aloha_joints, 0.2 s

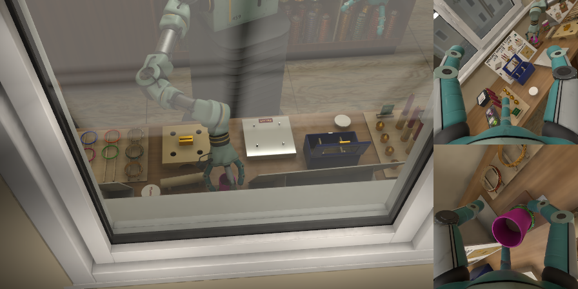R joints 76 43 -65 76 -149 90 10, 700 -358 85, 52 -7 -85, -84 10 -53, 84, tips 0 -50 147, 43 25 147, -43 25 147. L joints 14 69 20 126 131 -54 77, 434 274 350, 60 -79 -7, -79 -59 -15, 142, tips 0 82 147, 71 -41 147, -71 -41 147. Torso joints 255. Base. Camera 1416 -694 1294, -57 24 -78, 41 91 -2
[0.242, 1.210, 0.348, 2.198, 2.282, -0.938, 1.345, 1.00, 0.000, 0.082, 0.147, 0.071, -0.041, 0.147, -0.071, -0.041, 0.147, 1.318, 0.758, -1.137, 1.320, -2.602, 1.566, 0.166, 0.59, 0.000, -0.050, 0.147, 0.043, 0.025, 0.147, -0.043, 0.025, 0.147, 0.255, 0.000, 0.000, 0.000]

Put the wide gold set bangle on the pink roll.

[0.242, 1.210, 0.349, 2.199, 2.282, -0.938, 1.345, 1.00, 0.000, 0.082, 0.147, 0.071, -0.041, 0.147, -0.071, -0.041, 0.147, 1.415, 0.785, -1.155, 1.344, -2.577, 1.659, 0.118, 0.59, 0.000, -0.050, 0.147, 0.043, 0.026, 0.147, -0.043, 0.025, 0.147, 0.255, 0.000, 0.000, 0.000]
